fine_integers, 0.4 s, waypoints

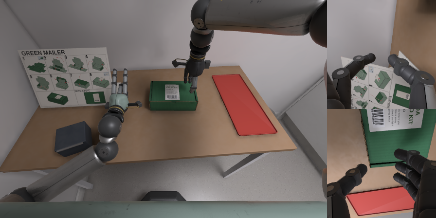R 618 -133 963, 4 0 -100, 100 -1 4, 46, tips 0 -33 145, 23 29 146, 0 31 147, -23 28 146. L 595 181 952, 98 -1 -21, -21 0 -98, 20, tips 0 20 145, 23 -102 129, 0 -18 146, -23 -101 131. Base. Head 0 52. Camera 130 0 1407, 61 0 -79, 0 -100 0
61844,-13276,96332,22114,21888,396,4645,0,-3331,14450,2303,2891,14648,0,3084,14732,-2303,2755,14647,59527,18131,95182,-13625,13645,-11100,1998,0,1997,14534,2303,-10243,12939,0,-1771,14646,-2303,-10112,13058,0,0,0,-26,9087

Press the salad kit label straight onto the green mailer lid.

63117,-22884,99866,22114,21893,340,5219,0,-3546,14478,2303,3284,14595,0,3442,14697,-2303,3304,14636,59531,18120,95206,-13617,13643,-11086,2025,0,1978,14525,2303,-10178,13037,0,-1783,14641,-2303,-10306,12873,7,13,0,-31,9090
